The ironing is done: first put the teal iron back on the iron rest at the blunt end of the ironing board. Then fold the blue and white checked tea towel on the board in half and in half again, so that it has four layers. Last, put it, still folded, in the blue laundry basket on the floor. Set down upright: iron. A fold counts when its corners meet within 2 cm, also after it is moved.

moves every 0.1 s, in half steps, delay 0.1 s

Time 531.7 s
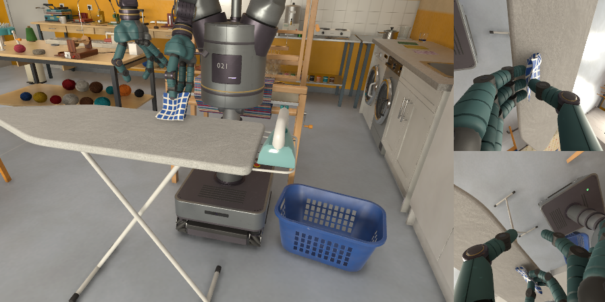C528 R401586600500600500572500570060t500454732i537664707m500543735r463664707e384401649 L448594556489589456478454414002t500511729i537481735m500481733r463482735e495413581

L499468485519500497500e532468510
L496468484517500498500
L497468486516500496500
L497468486518500495500m500514494e543492478
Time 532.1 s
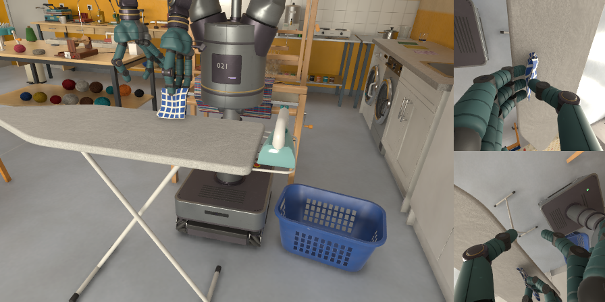C528 R401587600500600500572500570060t500454732i537664707m500543735r463664707e384401649 L447588553492594468478467408002t500511729i537481735m500481733r463482735e502406583

L500466487521500496500e556500460
L503466489521500496500e570510444
L507464492521500496500e575516436
L511464495522500495500
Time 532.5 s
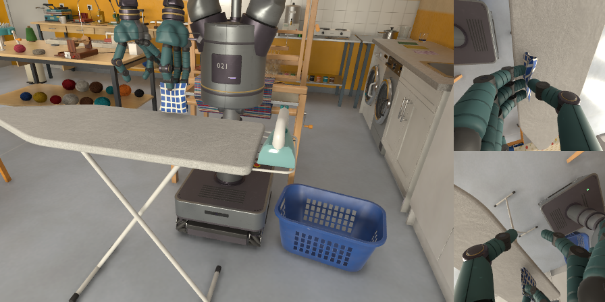C528 R401587600500600500572500570060t500454732i537664707m500543735r463664707e384401650 L447581551495598482476482405002t500511729i537481735m500480733r463482735e517405574

L509462495522500495500
L509462495522500495500
L508468498518500495500
L508474498516500496500
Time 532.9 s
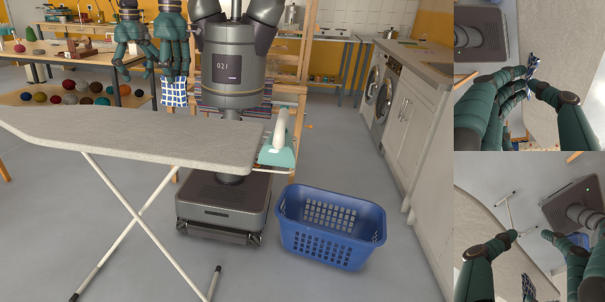C528 R401586600500600499572500570060t500454732i537664707m500543735r463664707e384401650 L448575550498600495476495403002t500511729i537481735m500480733r463481735e527408567

L507486501
hold
hold
hold
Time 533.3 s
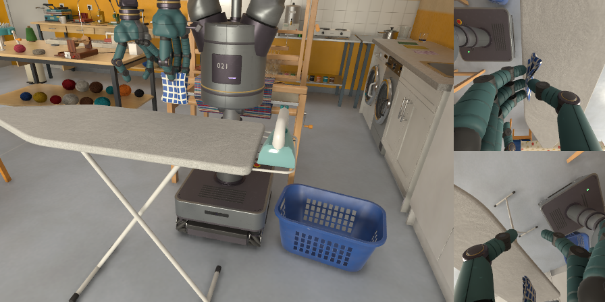C528 R401587600500600500572500570060t500454732i537664707m500543735r463664707e384401650 L449572550500600500476500403002t500511728i537481735m500480733r463481735e531410563

hold
hold
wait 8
L525496501500496500500
L551494498500492500500
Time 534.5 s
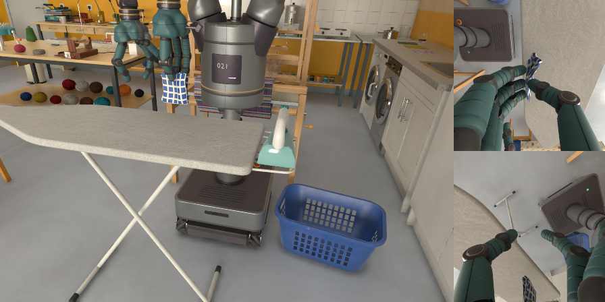C528 R401586600500600500572500570060t500454732i537664707m500543735r463664707e384401650 L449572550500600500476500403002t500511728i537481735m500480733r463481735e531410563

L583492495500488500500
L604490496501484502500
L616490494503482501500
L621490494502482499500
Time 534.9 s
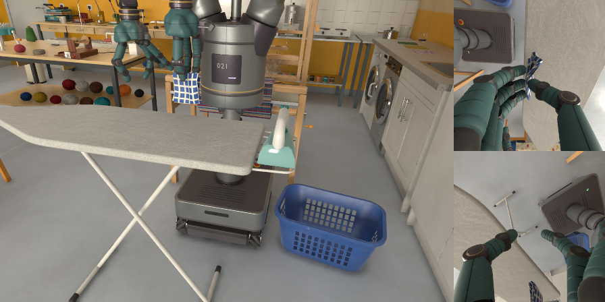C528 R401587600500600500572500570060t500454732i537664707m500543735r463664707e384401650 L466572549499600500485500401002t500511728i537481735m500480733r463481735e545403567

L622492493501482497500
L621492494501482497500
L621492494501482497500
L622494496501482497500
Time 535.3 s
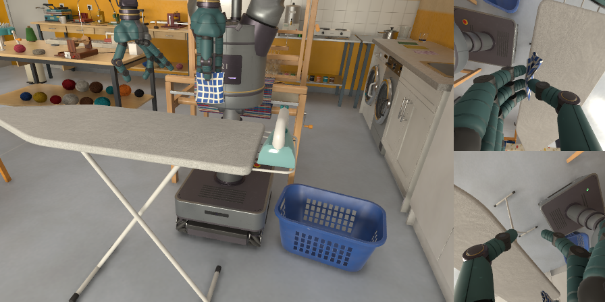C528 R401587600501600500572500570060t500454732i537664707m500543735r463664707e384401650 L489570547499600500497500400002t500511728i537481735m500480733r463481735e561397572

L623498498501482497500
L623502499503480496500
L622504500502480499500
L622508500501480497500
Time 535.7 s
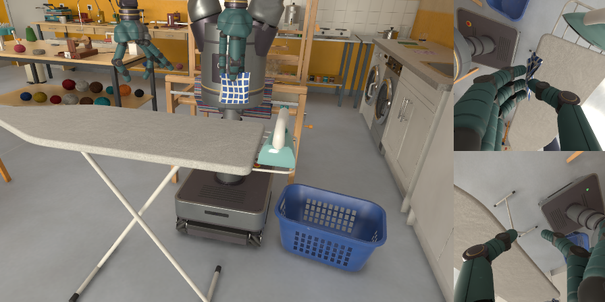C528 R401587600501600500572500570060t500454732i537664707m500543735r463664707e384401650 L510570547499600500509500400002t500511728i537481735m500480733r463481735e572394577

L620510501501480497500
L621512503501480497500
L620514506501480497500
L620516506501480497500
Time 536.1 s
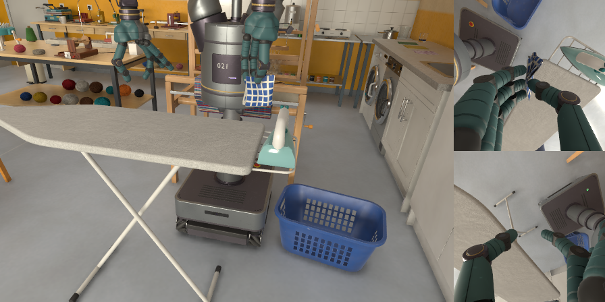C528 R401587600501600500572500570060t500454732i537664707m500543735r463664707e384401650 L537573547498600500524501403002t500511728i537481735m500480733r463481735e587392585

L619520508501478497500
L617522509501478497500m500514494
L617524509498478496500
L616526508498480496500
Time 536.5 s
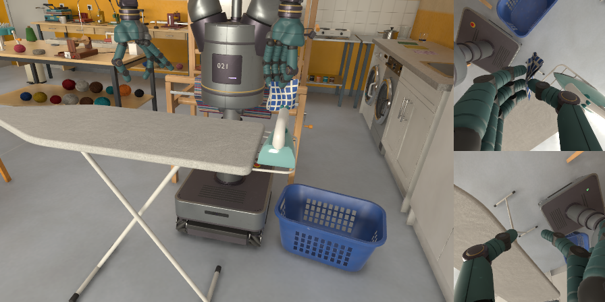C528 R401586600500600500572500570060t500454732i537664707m500543735r463664707e384401650 L558577548498600501536502407002t500510728i537481735m500480733r463481735e595393588

L616530510498480496500
L613534514501480497500
L610540517501478497500
L608544518498478496500
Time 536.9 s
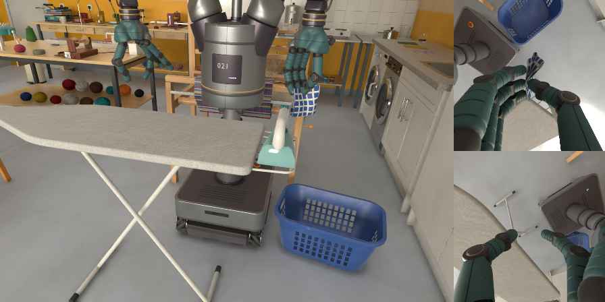C528 R401586600500600499572500570060t500454732i537664707m500543735r463664707e384401650 L581584549498600501549501413002t500510728i537481735m500480733r463481735e604395589

L604552523498480496500
L599556526498482496500
L593564528498482496500
L588570531498482496500
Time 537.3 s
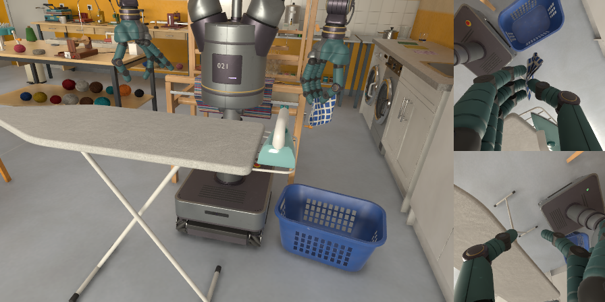C528 R401586600500600499572500570060t500454732i537664707m500543735r463664707e384401650 L604597554499600500562501422002t500510728i537481735m500480733r463481735e614404585

L583574534498482496500
L578578534500484496500
L573582537500484496500
L567586538497486495500e475586407
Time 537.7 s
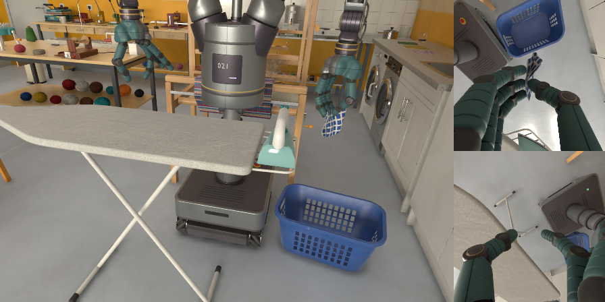C528 R401586600500600499572500570060t500454732i537664707m500543735r463664707e384401650 L619611560499600500570501429002t500510728i537481735m500480733r463481735e618414577

L563586539497486495500e476594409
L563588539497486495500e485602418
L561588540500486496500
L561592540500488496500
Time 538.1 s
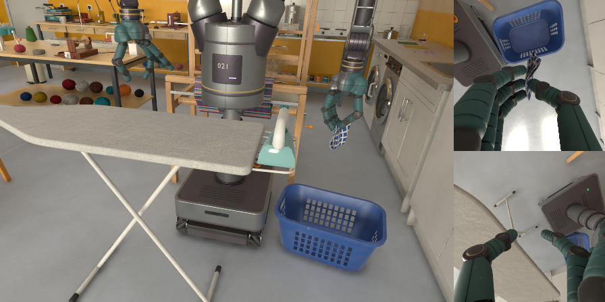C528 R401586600500600499571500570060t500454732i537664707m500543735r463664707e384401650 L633632569500600499578500438002t500510728i537481735m500480733r463481735e622437562

L557592536498488496500
L554596535498488496500
L551598534498488496500
L547600530497490495500
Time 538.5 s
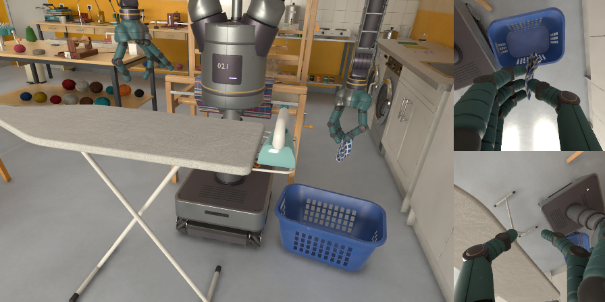C528 R401586600500600499572500570060t500454732i537664707m500543735r463664707e384401650 L644649576501600499583499444002t500510728i537481735m500480733r463481735e628453559

L542602525497492495500
L539604523497494495500
L535608520497494495500
L532610518e507624501
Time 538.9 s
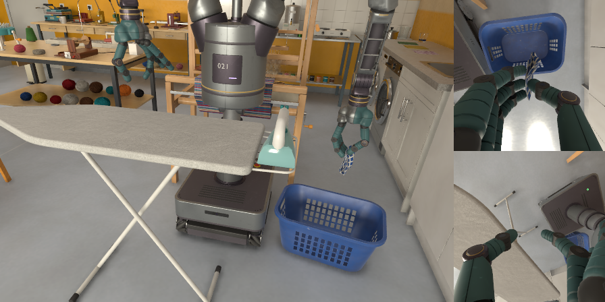C528 R401586600500600499571500570060t500454732i537664707m500543735r463664707e384401650 L653670581502600499586498449002t500510728i537481735m500480733r463481735e634476558

L525610514497496495500e502620504
L523608510e496616506
L517606507e490614507
L513596504497500495500e487606509
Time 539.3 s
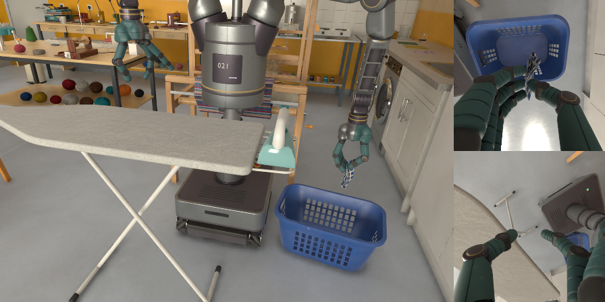C528 R401586600500600500572500570060t500454732i537664707m500543735r463664707e384401649 L660693584503600498587496452002t500510728i537481735m500480733r463481735e638499561

L507572501e481580503
L504548500
L502522499
hold
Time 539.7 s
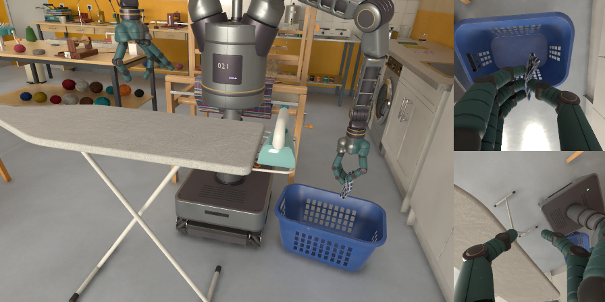C528 R401586600500600500572500570060t500454732i537664707m500543735r463664707e384401650 L662709585505600497587495452002t500510728i537481735m500480733r463481735e638515565

hold
hold
hold
hold
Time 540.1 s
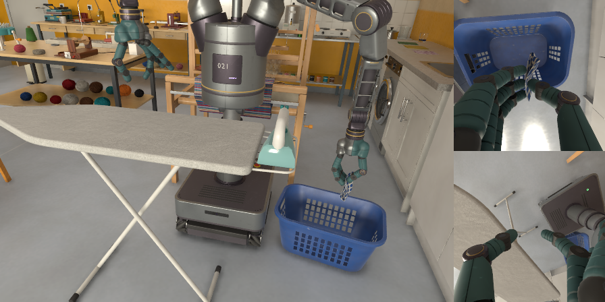C528 R401586600500600500572500570060t500454732i537664707m500543735r463664707e384401650 L662711585506600497587494452002t500510728i537481735m500480733r463481735e637517564

hold
L496496497
hold
hold
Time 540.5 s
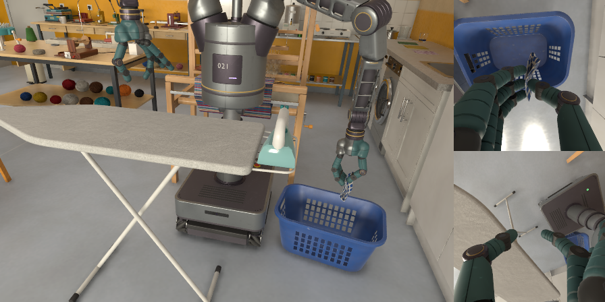C528 R401586600500600500572500570060t500454732i537664707m500543735r463664707e384401650 L662711585506600497587494452002t500510728i537481735m500480733r463481735e637517564

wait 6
R499502503 L498498501
R499510503e495516498 L498506501e497512499
R499520503e496528500 L499518503e499524498
R499530503e498538501 L499530503e499536498
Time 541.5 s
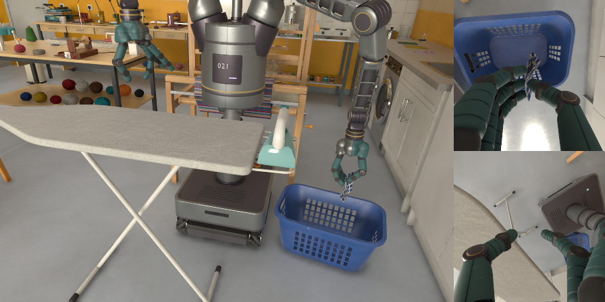C528 R401587600500600500572500570060t500454732i537664707m500543735r463664707e384402649 L662711585506600497587494452002t500510728i537481735m500480733r463481735e636518564

R499538503e498544496 L501538502e499544498
R499548503e495552491 L500546500e498552501
R498554501e492556488 L500552500e499556503
R498548501e494552492 L498548501e498552501
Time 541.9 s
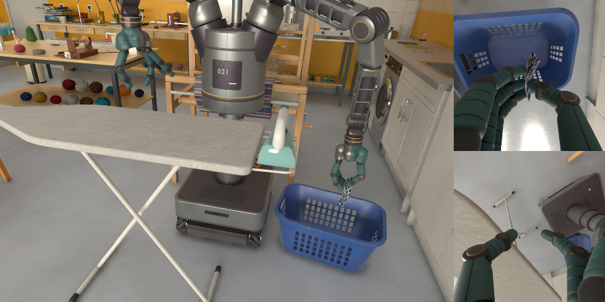C528 R401597600500600500572500570060t500454732i537664707m500543735r463664707e383413649 L662721585506600497587494452002t500510728i537481735m500480733r463481735e637529564

R499540503e498544496 L498538501e497544499
R499538503e499542498 L499536503e496542497
R499538503e499544498 L501536502e499542498
R499540503e498546496 L498540501e500546500
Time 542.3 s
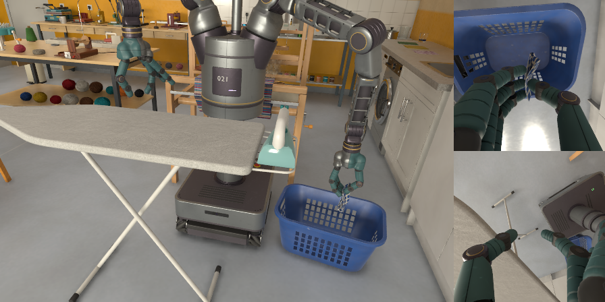C528 R401606600500600500572500570060t500454732i537664707m500543735r463664707e383421648 L662730585506600497587494452002t500510728i537481735m500480733r463481735e636537564

R499538503e498544496 L500538500e499542498
R499540503e498544496 L498538501e497544499
R498538501e499544498 L498536501e499542498
R499538503e500544500 L498536501e499542498
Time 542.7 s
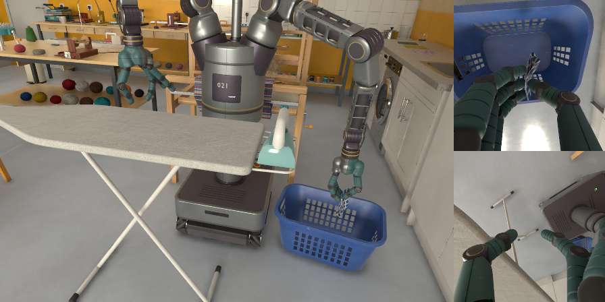C528 R401613600500600500572500570060t500454732i537664707m500543735r463664707e383427648 L662738585506600497587494452002t500510728i537481735m500480733r463481735e636544564

R499540503e499546498 L500540500e499544498
R499540503e499546498 L501540502e499544498
R498542501e498548496 L499540503e500546500
R498542501e498548496 L498538501e499544498
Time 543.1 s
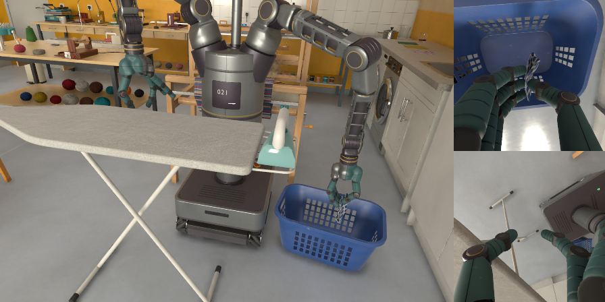C528 R401623600500600500572500570060t500454732i537664707m500543735r463664707e383438648 L662747585506600497587494452002t500510728i537481735m500480733r463481735e636554564

R499542503e498548496 L500540500e499546498
R499540503e499546498 L500540500e499544498
R499540503e499546498 L501540502e500544500
R499542503e498548496 L498540501e500546500
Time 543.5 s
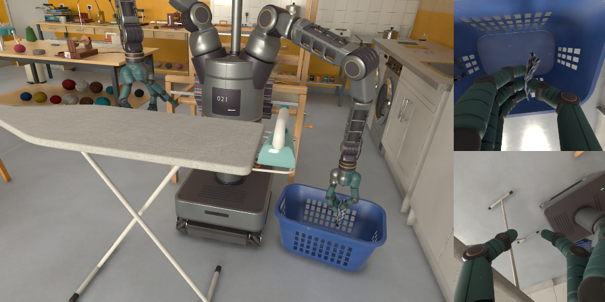C528 R401632600500600500572500570060t500454732i537664707m500543735r463664707e383447648 L662756585506600497587494452002t500510728i537481735m500480733r463481735e636563564

R499542503e498548496 L500540500e499546498
R498540501e499546498 L500540500e497544499
R498536501e501544502 L500536500e499540498
R498528501e505538506 L498526501e500532496
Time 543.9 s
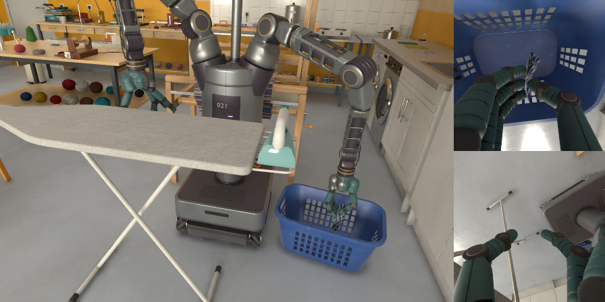C528 R401640600500600500572500570060t500454732i537664707m500543735r463664707e383456649 L662765585506600497587494452002t500510728i537481735m500480733r463481735e636572564

R499518503e505526504 L500514500e497522495
R499506503500500500500e500512500 L500504500e499510498
Re496506497
hold
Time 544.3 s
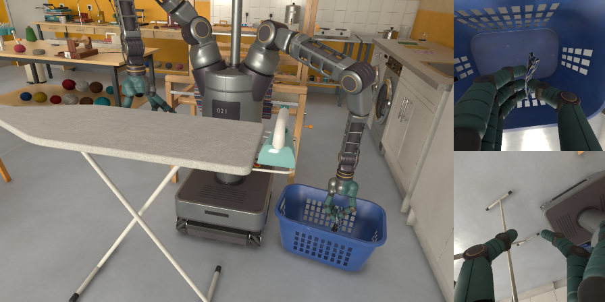C528 R401644600500600500572500570060t500454732i537664707m500543735r463664707e384458650 L662768584506600497587493452002t500510728i537481735m500480733r463481735e636574563

hold
L501498502
hold
hold
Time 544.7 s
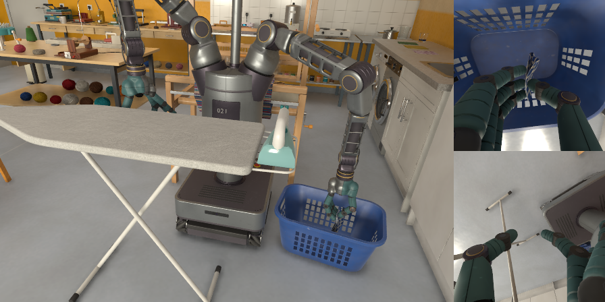C528 R401644600500600500572500570060t500454732i537664707m500543735r463664707e384459650 L662768585506600497587494452002t500510728i537481735m500480733r463481735e637574564

hold
hold
hold
hold
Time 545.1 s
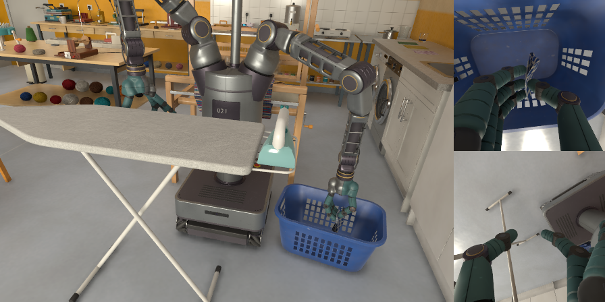C528 R401644600500600500572500570060t500454732i537664707m500543735r463664707e384459650 L662768585506600497587494452002t500510728i537481735m500480733r463481735e637574564

hold
hold
hold
hold
L506516495498498496500
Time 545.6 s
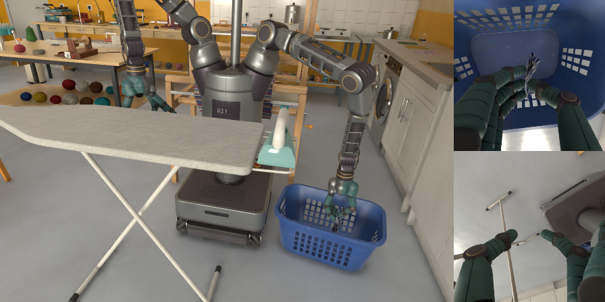C528 R401644600500600500572500570060t500454732i537664707m500543735r463664707e384459650 L662768585506600497587494452002t500510728i537481735m500480733r463481735e637574564

L516538487496498493500
L525560483495500491500
L533570481494500489500
L535578477493500486500
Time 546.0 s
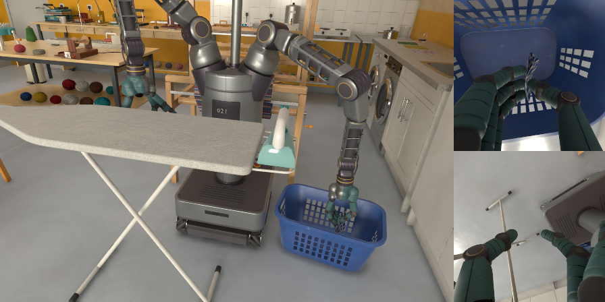C528 R401644600500600500572500570060t500454732i537664707m500543735r463664707e384459650 L667779582510599495587489452002t500510728i537481735m500480733r463481735e633586566

L533580476491500487500
L522572482491500487500
L515562490493500486500
L498554496494500488500
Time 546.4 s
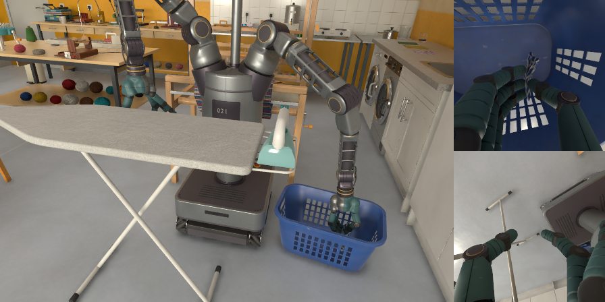C528 R401644600500600500572500570060t500454732i537664707m500543735r463664707e384459650 L672794578517598490586481453002t500510728i537481735m500480733r463481735e627603570

L490550503494500488500
L481542512495500489500
L475534513495500489500
L474526516496500488500
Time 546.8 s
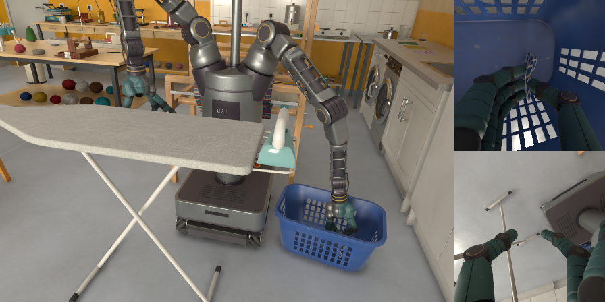C528 R401644600500600500572500570060t500454732i537664707m500543735r463664707e384459650 L670803579521597488585475454002t500510728i537481735m500480733r463481735e619613571

L470524516495500489500
L469524518496500488500e436546502
L467522519495500491500e447540507
L468522516495500491500e460534509
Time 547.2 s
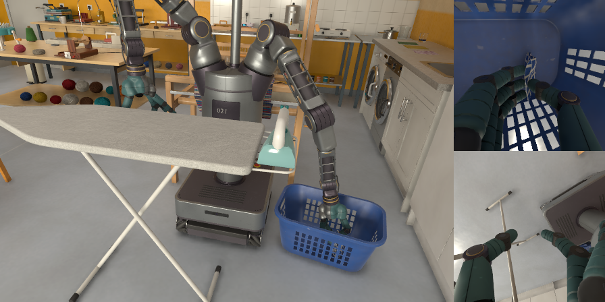C528 R401644600500600500572500570060t500454732i537664707m500543735r463664707e384459650 L664809582528595485584468455002t500510728i537481735m500480733r463481735e605623571

L468522516495500491500e469530514
L470522516495500491500e480526517
L472520516496500493500e487522518
L476518515497500495500e494520519
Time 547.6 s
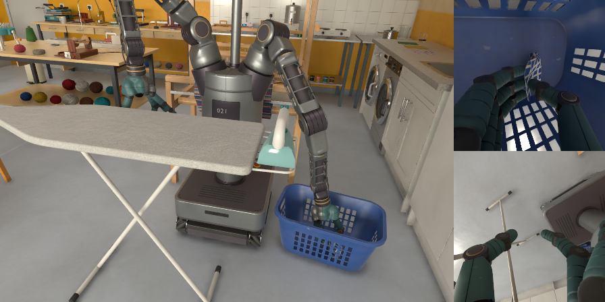C528 R401644600500600500572500570060t500454732i537664707m500543735r463664707e384459650 L658813585533593482582463456002t500510728i537481735m500480733r463481735e601628574

L473518514497500495500e498518521
L476518515497500495500e500518522
L477518512497500495500e492522520
L480514513e490520516
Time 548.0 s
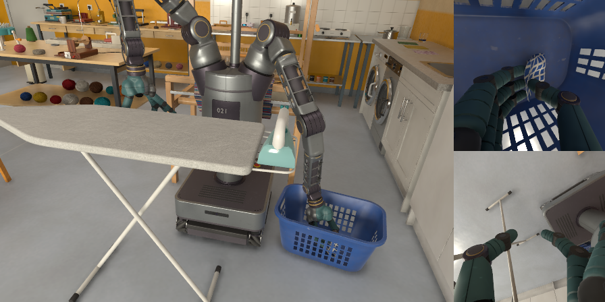C528 R401644600500600500572500570060t500454732i537664707m500543735r463664707e384459650 L653818588536591481580459456002t500510728i537481735m500480733r463481735e600632578

L480510510497500499500e495514516
L486508507497500499500e506510517
L486510507e515510520
L486510507499500498500e516508519
